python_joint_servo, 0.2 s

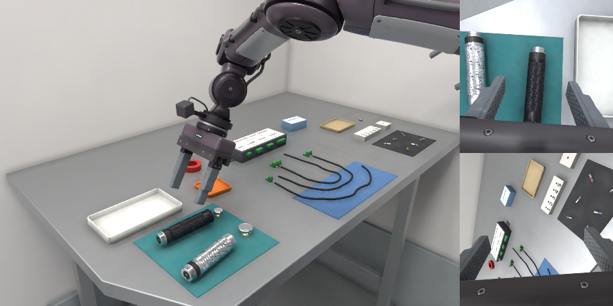R joints -28 61 52 128 -73 -8 158, 463 -373 245, 71 22 -67, -52 -48 -71, 110. L joints 103 35 -129 69 -82 -3 37, 558 425 100, -4 50 -87, 100 7 0, 71. Torso joints 734. Camera 2 756 472, 72 -56 -41, -62 -79 0
right.servo_j([-0.484, 1.057, 0.902, 2.234, -1.269, -0.145, 2.765])
right.gripper.move(0.110)
left.servo_j([1.799, 0.610, -2.250, 1.207, -1.437, -0.055, 0.637])
left.gripper.move(0.071)
torso.move(0.734)

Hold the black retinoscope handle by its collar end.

right.servo_j([-0.482, 1.060, 0.900, 2.233, -1.268, -0.144, 2.767])
left.servo_j([1.787, 0.613, -2.254, 1.196, -1.424, -0.058, 0.629])
left.gripper.move(0.050)
